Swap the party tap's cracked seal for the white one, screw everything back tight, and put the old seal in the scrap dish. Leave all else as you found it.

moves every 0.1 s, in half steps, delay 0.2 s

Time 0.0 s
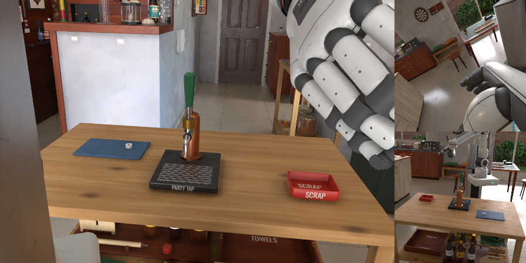C519 R559511321575550457446510417136t521485675i530648677m506649678r482650673l460647646e450442321

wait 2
Ri501500500m501500500r500485502l500497502
Ri503500500m502500500r501441491l502469509
Ri503500500m503500500r502417458l509424494
Rr503431425l510415454
Rr502470435l506447436
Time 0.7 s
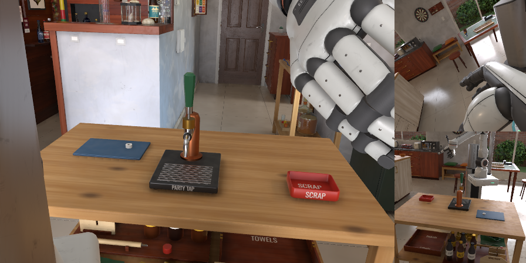C519 R559511321575550457446510417136t521485675i532648677m507649678r483606670l462625654e450442321

Rr501495467l501487452
Rr501500492l500501479
Rr501500497l501501493
R500504500
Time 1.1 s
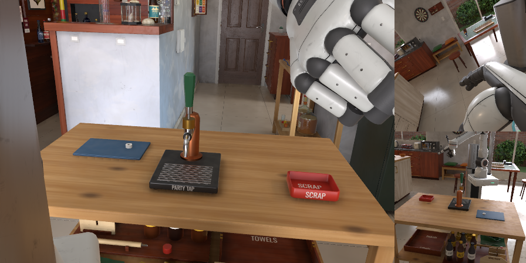C519 R559511321575550457446510417136t521484675i533648677m509649678r485557596l469555591e450442321

R499518502r500500499l501501498e500518500
R497534500e500536500
R497546500e500544500
R500550500i501500500e503542503
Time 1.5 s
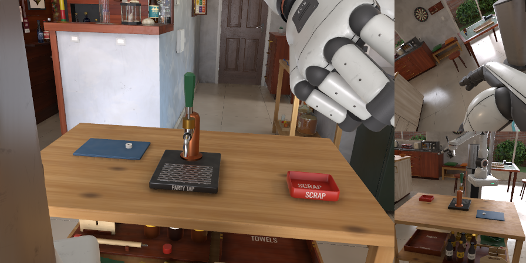C519 R559514321575550457446510417136t521484675i533648677m509649678r486557594l470555586e450443322

R500546500e502542501
R497540500e498542499
R497530500e495540496
R499516502e495530496
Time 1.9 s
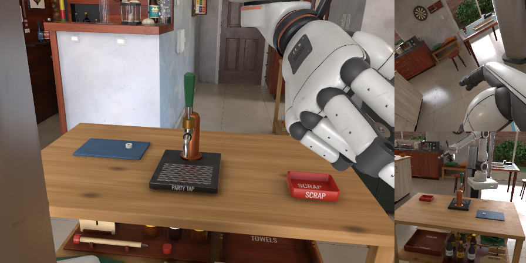C519 R559525321575550457446510417136t521484675i534648677m509649678r486557594l470556585e450453322

hold
hold
hold
hold
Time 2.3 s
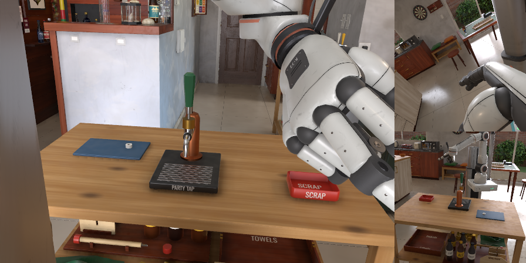C519 R559528321575550457446510417136t521484675i534648677m509649678r486557594l470556585e450459321

R507498529499492507500t500501500i500497501m500499500
R515492560500484516500t500506502i500490501m500493500
R516490582499478520500t500511501i500486501m500488500
R514490591500474521500t500515501i500489500m500488500
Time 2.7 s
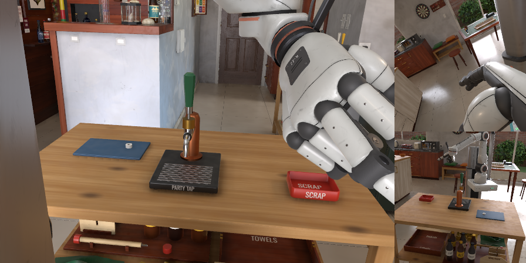C519 R560527325575553460449508414136t521485675i534646678m509648678r486557594l470556585e450459322

R512488600499472523500t500511500i500490500m500488500
R508486599499472523500t500510500i500489500m500488500
R504488600497470521500t500511500i500489500m500488500
R498488601497470521500t500511500i500490500m500488500
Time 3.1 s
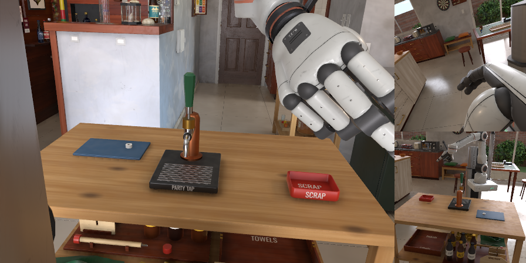C519 R562526346571565473465500406109t521501677i534630678m509632678r486557594l470556585e454459326

R491486600497470521500t500510500i500489500m500488500
R488486597497470521500t500510500i500489500m500488500
R482488598497468521500t500510500i500488500m500488500
R479490598497468521500t500510500i500489500m500488500
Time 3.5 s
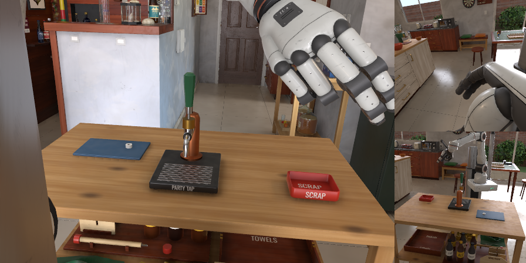C519 R561523368564576485486493401080t521514677i534615678m509617678r486557594l470556585e458460332

R473488596496468520500t500509500i500494500m500495500
R470488593497468519500t500503500
R466488589497468519500t500510498i499493498m500494498r500500498l500500498
R462488591496468520500t500501500i500499500m500497500r499500500l500500499
